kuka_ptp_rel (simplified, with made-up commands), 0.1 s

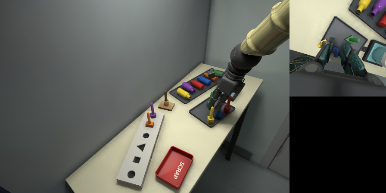R joints 145 -1 -22 114 46 -25 -57, 707 -400 890, 26 1 -97, 0 -100 -1, 30. Torso joints 533. Camera 551 170 1397, 55 -55 -63, -77 -63 -13

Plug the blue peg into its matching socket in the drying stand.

PTP_REL {A1 -0.06, A2 0.00, A3 -0.01, A4 -0.06, A5 -0.01, A6 -0.04, A7 0.04}
GRIP(0.2)
